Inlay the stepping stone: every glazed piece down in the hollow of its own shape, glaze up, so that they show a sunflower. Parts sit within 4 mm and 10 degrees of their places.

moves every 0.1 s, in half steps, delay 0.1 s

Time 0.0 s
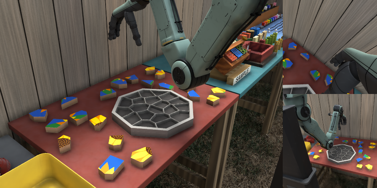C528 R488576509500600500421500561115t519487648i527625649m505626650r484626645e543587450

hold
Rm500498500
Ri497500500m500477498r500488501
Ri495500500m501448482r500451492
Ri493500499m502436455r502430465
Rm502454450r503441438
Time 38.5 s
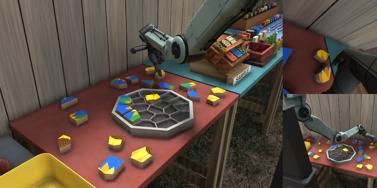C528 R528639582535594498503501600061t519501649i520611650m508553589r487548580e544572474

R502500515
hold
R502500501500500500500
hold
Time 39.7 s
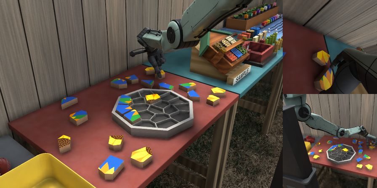C528 R529644587537593497507500600051t519508649i520603650m508553589r487548580e541564482

Rt500504500i500495500
Rt500499500i500499500
Rt500506500i500494500m500500499r500500499
Rt501513499i501488499m500500496r500500497
R500500500t501519498i502482498r500500496
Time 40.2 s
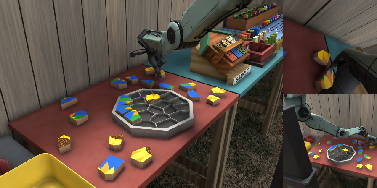C528 R529645587537593498507500600045t519511649i520599650m508553589r487548579e541564481

Rt501518499m500500496
Rt501520498i502481498m500500496r500500497
Rm500500496r500500497
Rm500500496r500500497
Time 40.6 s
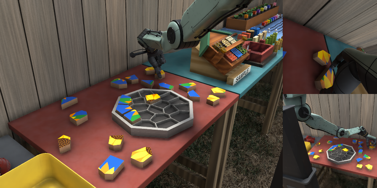C528 R529645587537593498507500600044t520513649i520598650m508553583r487548575e541564482

R500498500m500500496r500501497
R500492500m500500496r500501497
R500480500
R499464497m500501497r500501497
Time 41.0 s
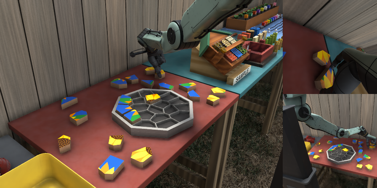C528 R529644587537593498507500600044t520513649i520598650m508553578r487549571e541564481

R500460493500498500500
R497466482500490500500
R497478467500480500500r500502499
R499490454500474500500
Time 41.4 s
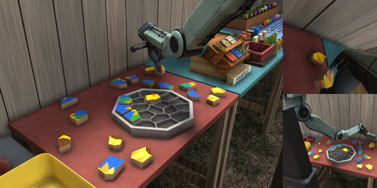C528 R528636584537593500502499600044t520513649i520598650m508554576r487550568e543570476

R498494447498470499500
R499494442498468499500
R498494437500464500500
R497496430500460500500
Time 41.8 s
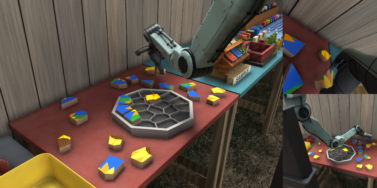C528 R528635572536593509478500597044t520513649i520598650m508554576r487552568e549583461

R497490422500454500500
R497486415500450500500
R498484411497448501500
R498482411497448501500
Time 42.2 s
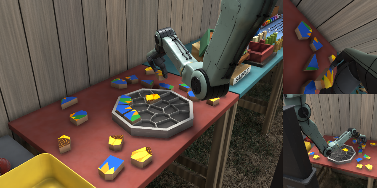C528 R527632555531593522444499583044t520513649i520598650m508554576r487552568e558593443

R497482412498448499500
R497484412498448499500
R498488413497448501500
R498494413497448501500
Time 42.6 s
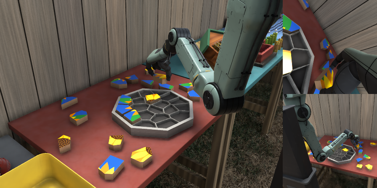C528 R526628535520592532416500554044t520513649i520598650m508554576r487552568e565597427

R498498413497448501500
R498502413497448501500
R498504413497446501500
R498506413496446500500
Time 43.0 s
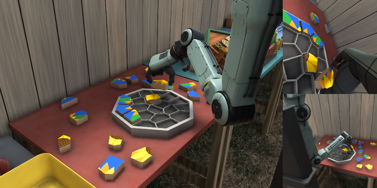C528 R525628516506592538401499517044t520513649i520598650m508554576r487552568e569599415

R500506415496448500500
R499504416498448499500
R497506415498448499500
R497506415496448500500
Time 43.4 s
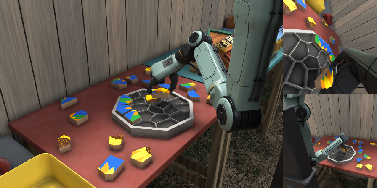C528 R524628497491592538403500476044t520513649i520598650m508554576r487552568e570599407

R499508416496448500500
R498512418498448499500
R498516425498452499500
R498518437496460500500
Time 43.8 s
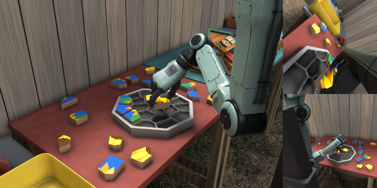C528 R522630478478592531419501441044t520513649i520598650m508554576r487552568e571598402

R499518457496472500500
R500512478498484499500
R500506493498494499500
hold
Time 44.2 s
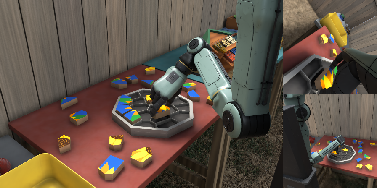C528 R522633470473593526432500427044t520513649i520598650m508554576r487552568e572598399

hold
R500504500
R501508498
R501512498
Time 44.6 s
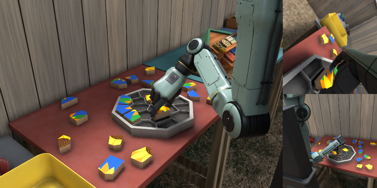C528 R522634470473593525432500427044t520513649i520598650m508554576r487552568e572598399

R500514500500498500500
R500514500
R500512500
R500510500
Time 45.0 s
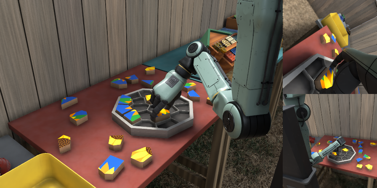C528 R522637470473593525432500427044t520513649i520598650m508554576r487552568e572598399

R500508500
hold
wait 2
R500500500t500510500i500490500
R500502500t501500500i500499500
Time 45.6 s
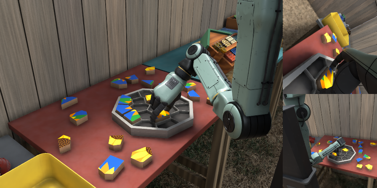C528 R522639470473593525432500427044t520513649i520598650m508554576r487552568e572598398

Rt500499500i500501500
hold
Rt499500500i500501500
Rt499499500
R501494498t499495500i500505500m500500501r500500501
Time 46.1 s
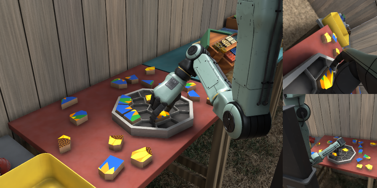C528 R522639470473593525432500427047t520511649i520600650m508554576r487552568e572598398

R500488500t500493500i500507500m500499506r500498505
R499480502500502500500t500496500m500498509r500497508
R494476501500504500500i500502500m500498509r500497508
R478480500497512498500m500500507r500499506
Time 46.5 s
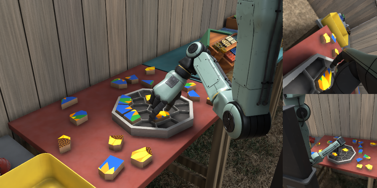C528 R522636470473593525432500427056t520505649i520607650m508552581r487550572e572598399

R459486505495522497500m500501505r500500504
R438490508493534496500
R421492509492542495500
R411492510492548495500
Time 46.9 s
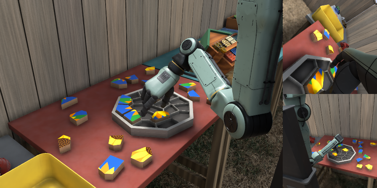C528 R514633471480595526420500439055t519505649i520607650m508552589r487549579e573598400

R408492510490550496500
R408494510489550498500
R410494511490550501500
R410496511490550501500
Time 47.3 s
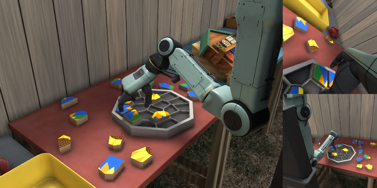C528 R494632473495597523404501473055t519505649i520607650m508553589r487549579e573599406

R410498511489550502500
R409500513489550502500
R409502513491550504500
R410504511490550505500
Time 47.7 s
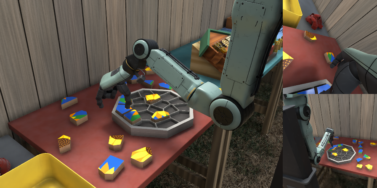C528 R475631475503599515401501511055t519505649i520607650m508553589r487549579e566599414

R411504512488550507500
R413508513491550506500
R414514512491550506500
R425520509493544507500
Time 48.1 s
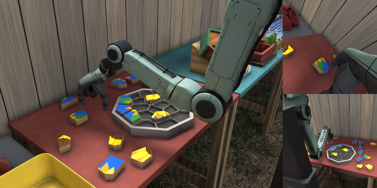C528 R455633478504600505412501547055t519505649i520607650m508553589r487549579e553597421

R440524509496534507500
R461522506497522505500
R482518503498512503500
R494510501
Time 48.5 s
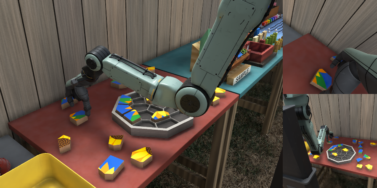C528 R442637479500600500427500569055t519505649i520607650m508553589r487549579e543594424

hold
hold
hold
R500506500t500504500i500497500
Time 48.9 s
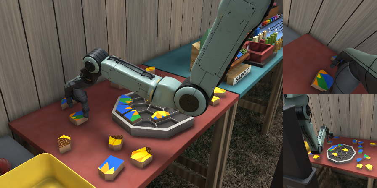C528 R441639480500600500429500570055t519505649i520607650m508553589r487549579e542594424

R502510501t500505500i500495500
R502514501t500505500
R500516500502502501500t500505500i500495500
R500516500t500504500i500495500
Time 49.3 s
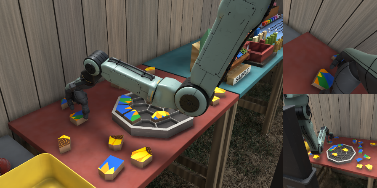C528 R441641480500600500429500570048t520510649i520602650m508553589r487549579e542594424

R501516498t500504500i500495500
R500514500t500504500i500495500
R500510500t500504500i500495500
Rt500504500i500495500
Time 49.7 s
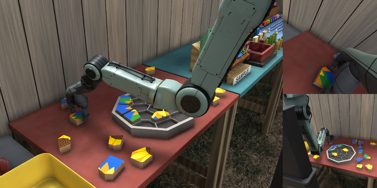C528 R441644480499600500429499571040t520515649i520596650m508553589r487549579e543594423

Rt500504500i500495500
R500500500t500504500i500495500
Rt500504500i500495500
Rt500504500i500495500
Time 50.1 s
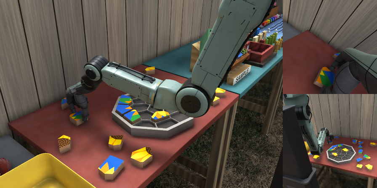C528 R441645480499600500429499571033t519520649i520590650m508553589r487549579e543595423

Rt500501500i500499500
Rt501507499i501493499m500500499r500500499
Rt501514498i501486497m500500496r500500496
Rt501518497i502482496
Rm500500496r500500496
Rt501519497i503482496m500500496r500500497
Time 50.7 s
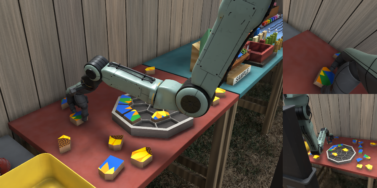C528 R441645480499600500429499571029t520522648i519587650m508553586r487549575e543595423

Rm500500496r500500497
Rm500500496r500501497
hold
R500494500m500500496r500501497
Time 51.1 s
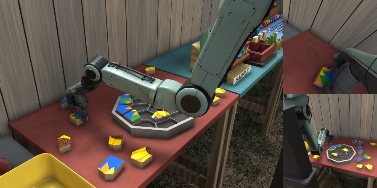C528 R441645480499600500429499571029t520522649i520587650m508553581r487549572e543594423

R500484500
R502464501500498500500m500501497r500501497
R507448504500496500500
R525444516500490500500
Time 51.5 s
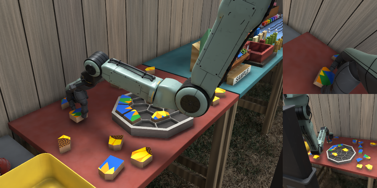C528 R441640480499600500429499570030t520522649i520587650m508553577r487551568e543594424

R547450527500480500500
R567462540498468499500
R584474551498462499500
R589484557500458500500
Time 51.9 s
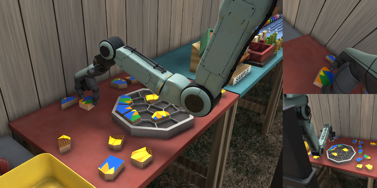C528 R453630487499600500417499555030t519522649i520587650m508554576r487551568e548595425

R592492556501456498500
R594494557501456498500
R594498560498456499500
R594502560498456499500
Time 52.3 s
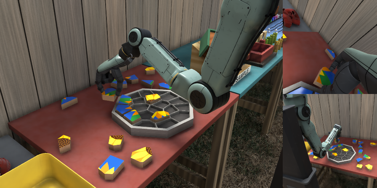C528 R474628499499600501403499525030t519522649i520587650m508554576r487551568e554596429

R596504561499456497500
R596504561499454497500
R595506559499454497500
R585508552499460497500
